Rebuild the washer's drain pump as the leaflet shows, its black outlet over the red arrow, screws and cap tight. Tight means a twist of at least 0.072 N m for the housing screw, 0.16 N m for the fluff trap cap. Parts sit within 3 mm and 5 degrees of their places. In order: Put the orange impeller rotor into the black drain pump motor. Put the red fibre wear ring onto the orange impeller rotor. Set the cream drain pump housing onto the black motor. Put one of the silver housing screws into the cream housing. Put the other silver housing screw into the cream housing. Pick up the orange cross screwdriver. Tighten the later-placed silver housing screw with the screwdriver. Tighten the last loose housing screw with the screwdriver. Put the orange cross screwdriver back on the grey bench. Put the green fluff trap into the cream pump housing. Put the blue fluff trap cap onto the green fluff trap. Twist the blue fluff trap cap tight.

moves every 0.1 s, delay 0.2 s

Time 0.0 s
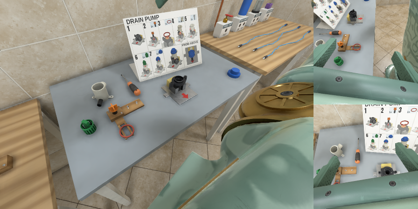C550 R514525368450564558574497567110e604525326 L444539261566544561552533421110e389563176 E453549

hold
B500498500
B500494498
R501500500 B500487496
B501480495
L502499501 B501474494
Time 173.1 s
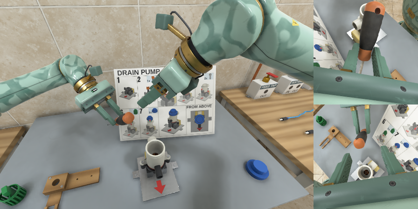C540 R497550321439575525538500593058e596532290 L469581330561568458437510423026e392550296 E508539

L468533506516521514500
L468533506516522514500
L469533507516522514500
L469534508516521514500
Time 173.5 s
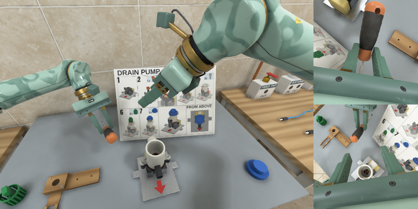C540 R497550321439576525538500593058e596532290 L454598333528589463412509454026e393547297 E508539

L476534506512516510500
L488532502507508505500
L496526500
L499517500
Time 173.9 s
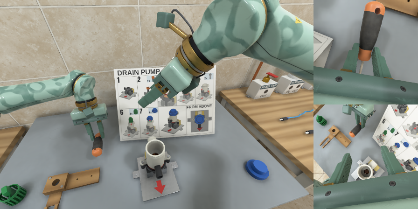C540 R497550321439576525538500593058e596532290 L444611336508597475403501475026e392548296 E508539

L500508499500500500500
L501503499
hold
hold
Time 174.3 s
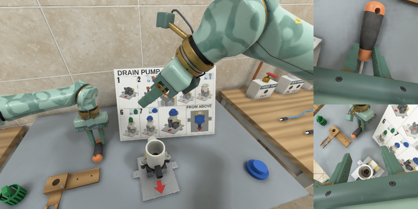C540 R497550321439576525538500593058e596533290 L443617336506597477403501476026e392550296 E508539

hold
R511502504499503499500
R524505508498506497500 L501503499500500500524
R537508512497509495500
R545511516496512495500 L501499500
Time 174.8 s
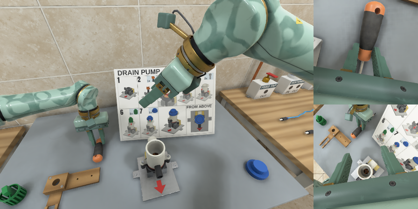C540 R500551323441577526541501591058e599532289 L443617336506597476403500476027e393550296 E508539

R549511516496513494500 L500488500
R550511516496513494500 L500477499
R551512516496513494500 L498466497500497499500
R550512516496513493500 L493461493500492499500
